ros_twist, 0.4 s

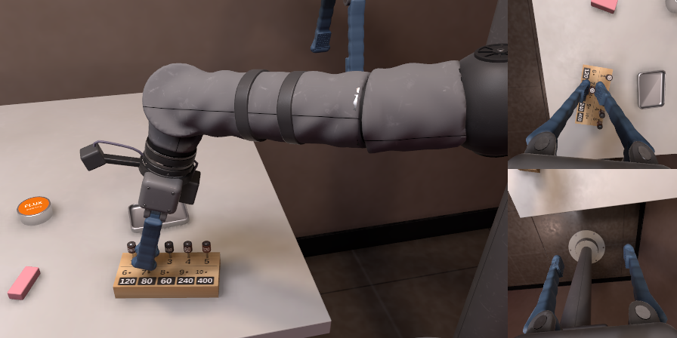R 389 -148 254, 0 0 -100, 0 -100 0, 124. L 734 15 60, 27 -5 -96, -26 -97 -2, 10. Camera 730 565 566, -23 -80 -56, -96 27 0

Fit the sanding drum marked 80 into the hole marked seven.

right_twist: {linear: {x: 0.000, y: 0.000, z: 0.000}, angular: {x: 0.00, y: 0.00, z: 0.00}}
right_gripper: {position: 0.124}
left_twist: {linear: {x: 0.001, y: 0.001, z: -0.021}, angular: {x: 0.00, y: 0.00, z: 0.00}}
left_gripper: {position: 0.000}
